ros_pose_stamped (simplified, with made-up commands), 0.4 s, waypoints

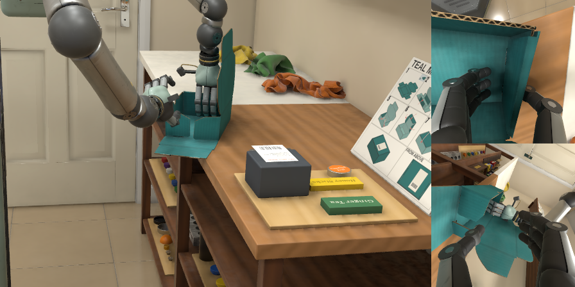R 381 -116 1003, 43 89 -12, -39 31 87, 62, tips 0 -43 145, 23 36 146, 0 37 146, -23 36 146. L 540 111 913, 6 14 -99, 37 92 15, 44, tips 0 32 145, 23 -30 146, 0 -30 147, -23 -30 147. Base. Camera 72 -1895 1489, 23 92 -32, 97 -22 5
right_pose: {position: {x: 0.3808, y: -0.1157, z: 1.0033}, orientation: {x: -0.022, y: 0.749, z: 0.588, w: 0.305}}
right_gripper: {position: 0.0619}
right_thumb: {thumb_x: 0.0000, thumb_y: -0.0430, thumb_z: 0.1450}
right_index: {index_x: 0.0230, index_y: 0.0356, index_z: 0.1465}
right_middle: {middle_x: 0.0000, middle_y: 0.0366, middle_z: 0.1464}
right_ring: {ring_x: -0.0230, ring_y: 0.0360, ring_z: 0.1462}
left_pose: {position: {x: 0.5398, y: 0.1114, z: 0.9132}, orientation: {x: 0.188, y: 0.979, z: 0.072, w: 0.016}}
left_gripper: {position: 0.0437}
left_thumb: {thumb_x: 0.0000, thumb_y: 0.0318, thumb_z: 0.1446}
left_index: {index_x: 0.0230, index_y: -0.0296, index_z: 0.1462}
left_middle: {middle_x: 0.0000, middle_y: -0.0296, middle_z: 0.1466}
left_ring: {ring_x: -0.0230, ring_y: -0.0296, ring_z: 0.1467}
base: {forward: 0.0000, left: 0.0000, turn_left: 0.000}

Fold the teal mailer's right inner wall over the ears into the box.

right_pose: {position: {x: 0.3802, y: -0.2166, z: 0.9628}, orientation: {x: 0.090, y: 0.762, z: 0.614, w: 0.184}}
right_gripper: {position: 0.0601}
right_thumb: {thumb_x: 0.0000, thumb_y: -0.0404, thumb_z: 0.1450}
right_index: {index_x: 0.0230, index_y: 0.0379, index_z: 0.1468}
right_middle: {middle_x: 0.0000, middle_y: 0.0378, middle_z: 0.1468}
right_ring: {ring_x: -0.0230, ring_y: 0.0378, ring_z: 0.1466}
left_pose: {position: {x: 0.5394, y: 0.1104, z: 0.9047}, orientation: {x: 0.188, y: 0.979, z: 0.084, w: 0.016}}
left_gripper: {position: 0.0440}
left_thumb: {thumb_x: 0.0000, thumb_y: 0.0320, thumb_z: 0.1445}
left_index: {index_x: 0.0230, index_y: -0.0297, index_z: 0.1462}
left_middle: {middle_x: 0.0000, middle_y: -0.0296, middle_z: 0.1465}
left_ring: {ring_x: -0.0230, ring_y: -0.0298, ring_z: 0.1466}
base: {forward: -0.0001, left: -0.0001, turn_left: 0.000}
